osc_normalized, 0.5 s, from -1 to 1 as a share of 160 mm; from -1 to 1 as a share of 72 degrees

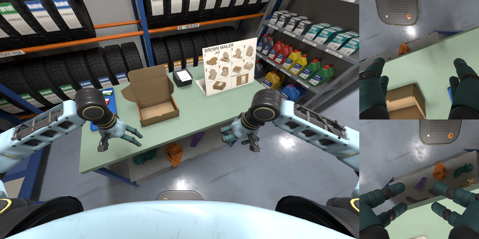R 340 -229 1029, 1 1 -100, -1 100 1, 39, tips 19 -28 112, 19 27 112, -19 27 112, -19 -28 112. L 339 232 1032, 0 0 -100, -1 100 0, 112, tips 19 67 131, 19 -66 131, -19 -66 131, -19 66 131. Base. Head 0 55. Camera 123 -1 1490, 57 0 -82, 0 -100 0

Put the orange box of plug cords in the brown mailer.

[0.002, 0.001, -0.001, 0.000, 0.000, 0.000, 0.30, 0.000, 0.000, 0.000, 0.000, 0.000, 0.000, 0.000, 0.000, 0.000, 0.000, 0.000, 0.000, 0.002, 0.001, -0.001, 0.000, 0.000, 0.000, -1.00, 0.000, 0.000, 0.000, 0.000, 0.000, 0.000, 0.000, 0.000, 0.000, 0.000, 0.000, 0.000, -0.063, 0.745, -0.246, 0.000, 0.000]
